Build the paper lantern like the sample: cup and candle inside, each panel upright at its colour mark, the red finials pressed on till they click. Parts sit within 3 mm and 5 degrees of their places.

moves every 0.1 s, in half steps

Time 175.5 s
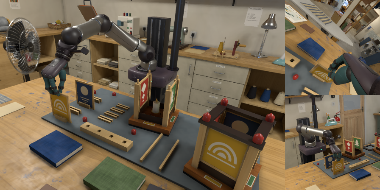C526 R415586429500600500451500413000t515539623i523552625m506552625r491540559l479539554e441529543

R501488502
R502474504
R505454502r499501499l500501499
R512436502e512486502
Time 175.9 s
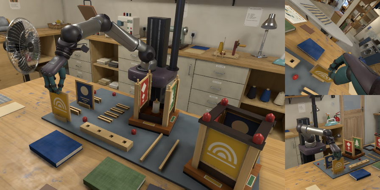C526 R415583430500600500451500413000t515539623i523552625m506552625r490541557l479540552e442528543

R536422503496498502500e518474506
R562414503495498504500r500501499l500501499e526460515
R597416504492496506500
R621418505490496506500
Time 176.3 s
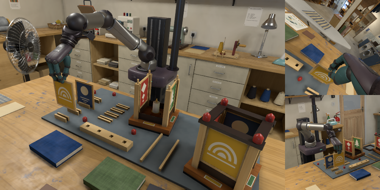C526 R423570430498600497452497413000t515539623i523552625m506552625r490542556l478541551e446522545

R639424506488496507500
R643426506488496507500e563434526
R645426505488494507500e564440524
R645426505488494507500e564446519
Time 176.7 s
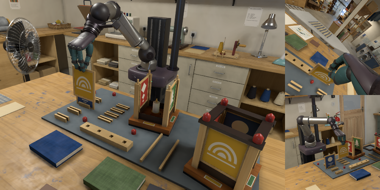C526 R446557430494599490454488412000t515539623i523552625m506552625r490542556l478541551e456510550

R645426505486494508500e568448518
R646426507486494508500e571452514
R646426507486494508500e572456512
R645426505488494507500e570462506
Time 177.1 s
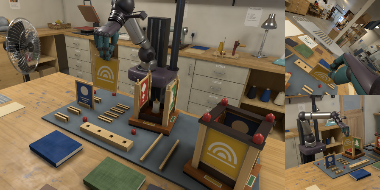C526 R467547430490598483457480412000t515539623i523552625m506552625r490542556l478541551e468502552

R643428506488496507500e568466502
R643430506488496507500e566472499
R644442508486494508500e563476496
R644458508486494508500e559482491
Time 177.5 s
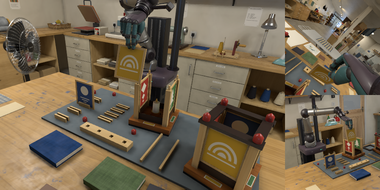C526 R490535430486596476461472412000t515539623i523552625m506552625r490542556l478541551e479496552

R630482507487494505500e549486487
R615504507489496505500e541492483
R585514506491496504500
R558512504
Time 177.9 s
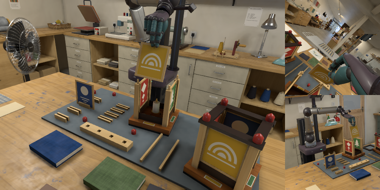C526 R513533430483593468465464414000t515539623i523552625m506552625r490542556l478541551e486495550

R530506505
R512502504
hold
hold
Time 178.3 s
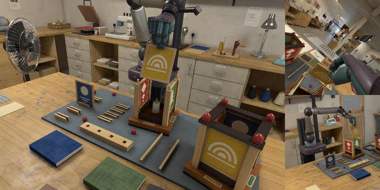C526 R517534430483593467466463414000t515539623i523552625m506552625r490542556l478541551e488495549

hold
hold
Rt508545469i493473484m497476484r500501500
hold
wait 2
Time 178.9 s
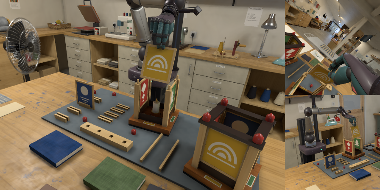C526 R517534430483593467466463414000t515539623i524552625m507552625r490543556l478541551e488495549

hold
hold
R497498503493500503500
R496500506488498503500
R496500506488498503500
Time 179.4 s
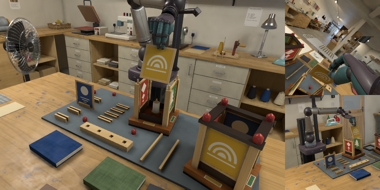C526 R517534430482592464466460415000t515539623i524552625m507552625r490543556l478541551e488494550

R498500505
R499510503
R497522503
R497528503
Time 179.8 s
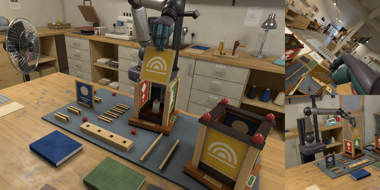C526 R517536430482591462467458416000t515539623i524552625m507552625r490543556l478541551e489494552

R498526505
R498518505501498502500
R500512506502496504500
R501506508502492506500
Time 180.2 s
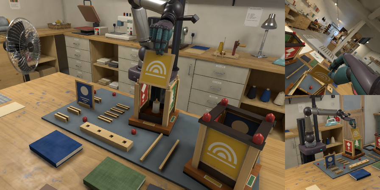C526 R517540431481591462469458415000t515539623i524552625m507552625r490543556l478541551e489494552

R503506507502490506500
R502504506501492502500
R502502504499496498500
R502500504498502494500
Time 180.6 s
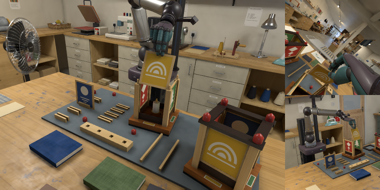C526 R517541431482591461472458414000t515539623i524552625m507552625r490543556l478541551e489493553

R499500507497506493500e498500501
R497502508497510493500
R494502507499510492500
R490496491509508490500
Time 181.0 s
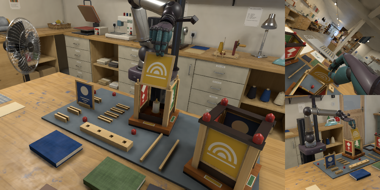C526 R517541431484591461467458415000t515539623i524552625m507552625r490543556l478541551e489493553

R483488475523504486500
R477486460534500484500
R472490453541498483500
R473498450543498483500
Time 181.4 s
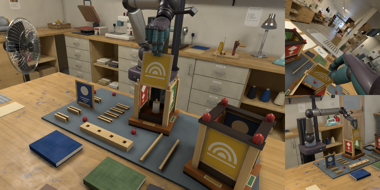C526 R514539425492597479463478410000t515539623i524552625m507552625r490543556l478541551e483498542

R477504453539500484500
R484506467528500489500
R492502486515500494500
hold
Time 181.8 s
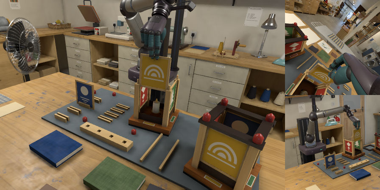C526 R512541420498600494462494408000t515539623i524552625m507552625r490543556l478541551e481505529

hold
R499498503
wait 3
R499514503
R499534503502500499500e489508494
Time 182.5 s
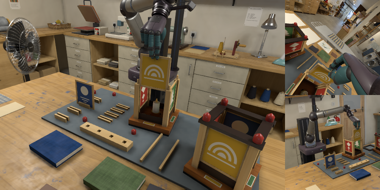C526 R512541420498600494462494408000t515539623i524552625m507552625r490543556l478541551e481506528

R499564503e482510494
R501586502e481512495
R500602504e482512494
R500606504e484512493
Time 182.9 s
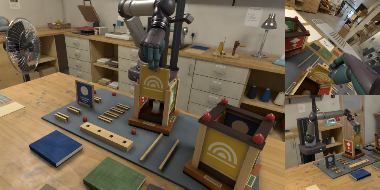C526 R512554420499600495462495408000t515539623i524552625m507552625r490543556l478541551e478507528

R500596504e485512491
R500580504e489512489
R500560504
R500542504
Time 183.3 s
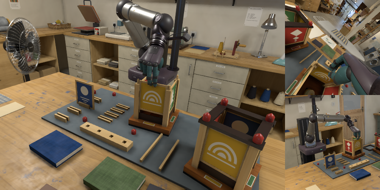C526 R512568420499600495462495408000t515539623i524552625m507552625r490543556l478541551e476509526

R499524503
hold
hold
hold
hold
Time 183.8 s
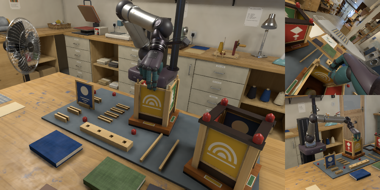C526 R512571420499600495462495408000t515539623i524552625m507552625r490543556l478541551e476510526

R499498503t504525488i496485493m498487492
R499496503t501500500i500499500m500499500
Rt500498500i500502500m500502500
R500494504t499497500i499504500m499504500
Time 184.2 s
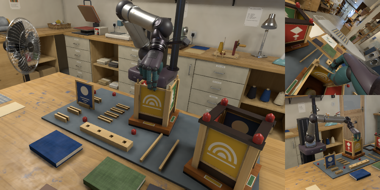C526 R512571420499600495462495408004t516535624i524554626m508554625r490543556l478541551e476510526

Rt499492500i501512500m499511500r500499502l500499501
R498492505t499488500i499515500m499514500r500500504l500498505
R492488506t499493500i499510500m499510500r500499504l500499504
R484480509i499504500r500497504
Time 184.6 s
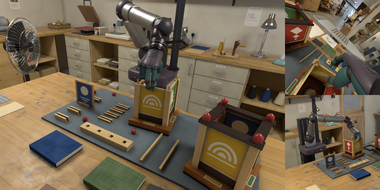C526 R511570421499600495462495408027t515526624i523567625m507567625r490542560l478540555e476509526

R468462517500502500500r500498504l501499504
R449448528r500499505l501499504
R425440539500504500500l501499504e476480557
R406444549502504499500e468480569
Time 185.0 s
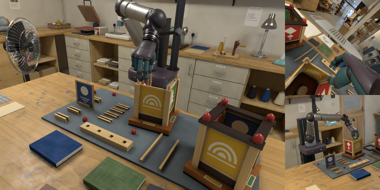C526 R503562425499600495461495408027t515526624i524567625m507567625r490540565l479539559e474506533

R387466557502506499500l500500501e461482579
R375490564502506499500e459484584
R368514567502506499500e460490586
R365524571504506498500e461496583
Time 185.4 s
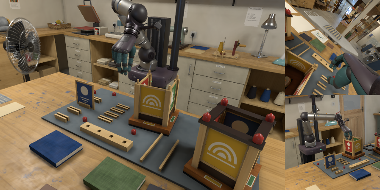C526 R482561435499600497458496410027t515526624i524567625m507567625r490540566l479539560e467504546

R365530571504506498500e461502579
R365532571504506498500e459508575
R365534571502506499500e459514573
R364534569502506499500e459518569
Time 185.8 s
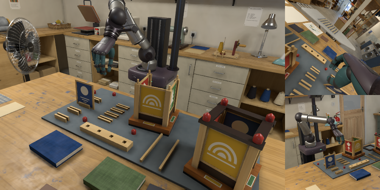C526 R460566446500600498454498411027t515526624i524567626m507567625r490540566l479539560e461504559

R366532568502508499500e459522564
R369534566e459526558
R386540560502506499500e464526549
R406548549502504499500e468526537
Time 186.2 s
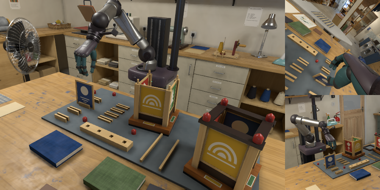C526 R439572456500600499451499413027t515526624i524567626m507567625r490540566l479539560e454508570

R436562535502504499500e473522520
R463572521e478518505
R485566511e483514496
R496548506
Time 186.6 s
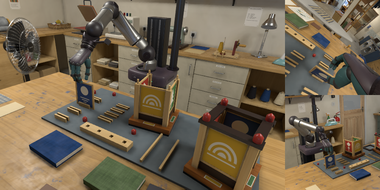C526 R433582460501600500450500413027t515526624i524567626m507567625r490540566l479539560e450512572

R501528502
hold
hold
hold
R501498502
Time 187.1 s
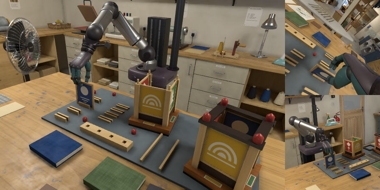C526 R432586460501600500450500413027t515526624i524567626m507567625r490540566l479539560e450512571

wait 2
Rt500504501i500495500m500496501
hold
Rt500504500i500494500m500495500
Rt500506500i500494500m500494500
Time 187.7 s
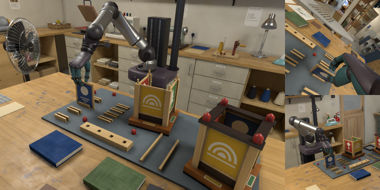C526 R432586460501600500450500413017t515530625i524562626m507563626r490540566l479539560e450512571

Rt500506500i500494500m500494500
Ri500494500m500494500
Rt500506500i500494500m500494500
Rt500506500i500494500m500494500
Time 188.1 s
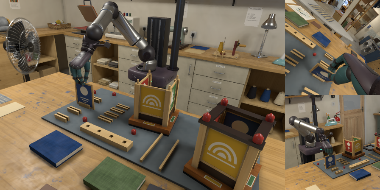C526 R432586460501600500450500413004t515536625i524555626m507555626r490540566l479539560e450512571

Rt500504500m500495500
Rt502520491i497490495m499491494r500500499l500501499
Rt506539478i495481490m498483488r500500497l501500497
Rt509550464i493475485m497477483l501500497
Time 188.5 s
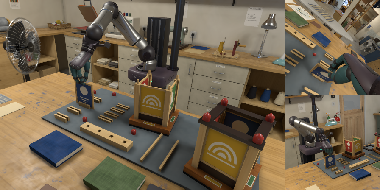C526 R432586460501600500450500413000t515539624i523553626m506553625r490540564l479539558e450512571

Rt508548466i494474485r500500497l501500497
Rm498476484r500500497l501500497
Ri493473485r500500497
Rr500500497l500500498
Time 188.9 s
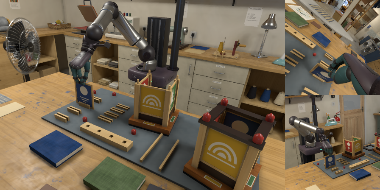C526 R432586460501600500450500413000t515540624i524553626m506553625r491540560l479539554e450512571

hold
Ri493473484r500501497l500501498
hold
R501488502
R502476504r499501499l500501499
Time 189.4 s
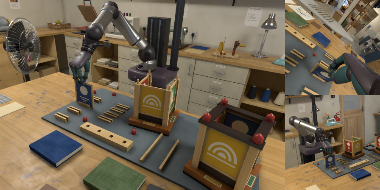C526 R432586460501600500450500413000t515540624i524553626m506553625r491541557l479540552e450512571

R503454503
R510438503
R530420500499498503500r500502499l500501499e525480514
R555408501495498504500e538470519
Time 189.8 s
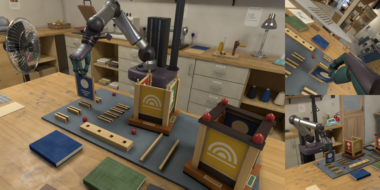C526 R435575460500600499450499413000t515540624i524553625m506553625r490543556l478541551e452510573

R586404504492496506500
R610404505490496506500
R625408505490494508500e579450524
R631410503489494509500e578456522
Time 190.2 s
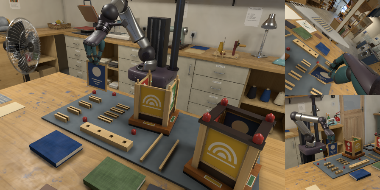C526 R452559460496600493453492412000t515540624i524553625m506553625r490543556l478542551e463502577

R632412504488494507500e572462522
R630412505488496507500e567470520
R630412505488496507500
R630412505488494507500
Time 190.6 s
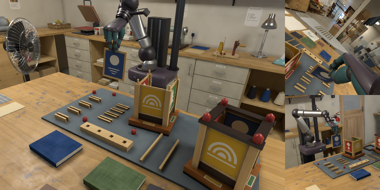C526 R473545460491599486456484412000t515540624i524553625m506553625r490543556l478542551e475497581

R633416504488494507500
R636424505488494507500
R645442505486494508500
R649460506486494508500
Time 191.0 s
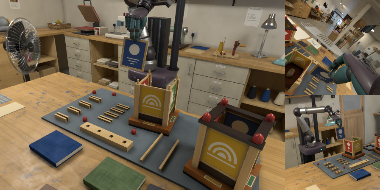C526 R496533460487597478459475412000t515540624i524553625m506553625r490543556l478542551e482494581

R654480506486494508500e525488470
R651494505486494508500e514492455
R636506505485494506500e516492455
R614514505487494505500e525492462
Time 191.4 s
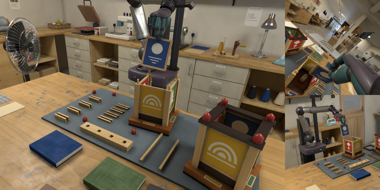C526 R520532460484594470464466413000t515540624i524553625m506553625r490543556l478542551e485492575

R582514505491496504500e526492474
R555512503e521494483
R528506504
hold
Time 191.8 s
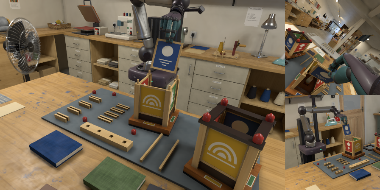C526 R529534460483593467465463414000t515540624i524553625m506553625r490543556l478542551e489491571

hold
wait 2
R499498503498500501500
hold
hold
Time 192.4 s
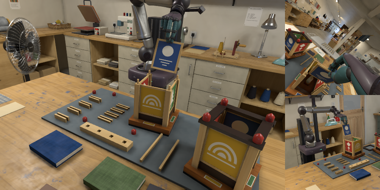C526 R529534460483593467465463414000t515540624i524553625m506553625r490543556l478542551e489491571

hold
R499494503
R499486503
R499480503
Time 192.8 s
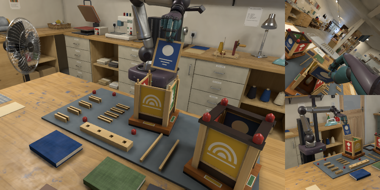C526 R529533460482593467465462414000t515540624i524553625m506553625r490543556l478542551e489491571

R499480503
R499486503
hold
hold
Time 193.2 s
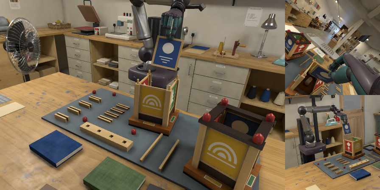C526 R530531460483593467465462414000t515540624i524553625m506553625r490543556l478542551e489491571

hold
R498498501t507547468i493472484m498476485
R499496503
R497494503e486504493
R498492505e473508483
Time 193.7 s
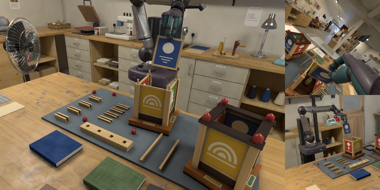C526 R530530460482593467465462414000t514540624i523553626m506554625r490543556l478542551e489491571

R496492506e460512471
Re454514463
R499500503e454516456
R500504500e461516453
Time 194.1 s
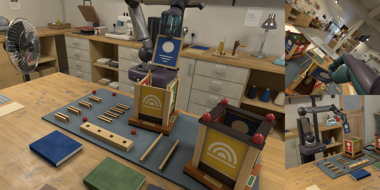C526 R529529461483593466465462414000t514540624i523553626m506554625r490543556l478542551e482494565

R502506499e471514462
Re483508475
hold
hold
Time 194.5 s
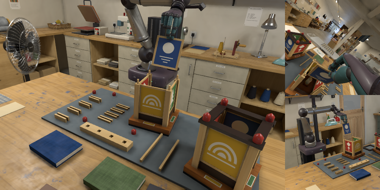C526 R530530460483593467465463414000t514540624i523553626m506554625r490543556l478542551e478495560

hold
R498506501
R498514501
R496520502
